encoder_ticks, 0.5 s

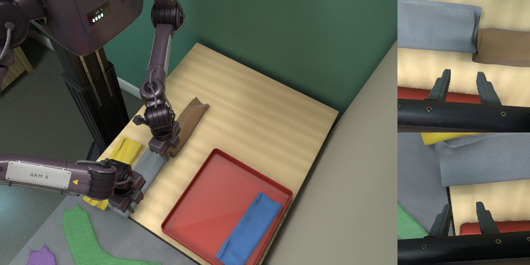R joints 20 53 -58 100 -54 -40 99, 369 -239 883, 12 2 -99, -17 98 0, 40. L joints 1 5 -57 89 21 -82 46, 330 -39 884, 12 2 -99, -18 98 0, 42. Torso joints 938. Base. Camera 722 -386 1957, -30 38 -88, 76 64 2
2279,2656,1388,3183,1435,1587,3175,40,2058,2110,1401,3066,2290,1115,2574,42,938,0,0,2048

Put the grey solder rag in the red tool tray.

2217,2696,1361,3199,1509,1595,3136,44,2015,2093,1370,3032,2302,1148,2594,42,938,0,0,2048
